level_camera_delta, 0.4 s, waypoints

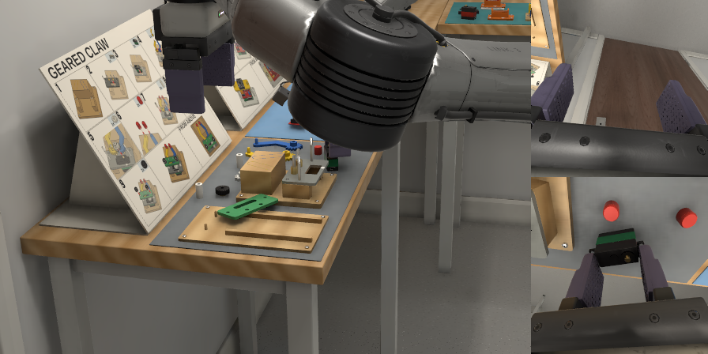R 106 562 1495, 0 100 0, -8 0 100, 42. L -84 290 973, 0 100 0, -28 0 -96, 94. Camera 605, -2 38 92, 100 4 0

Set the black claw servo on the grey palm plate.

R500497500500500500489
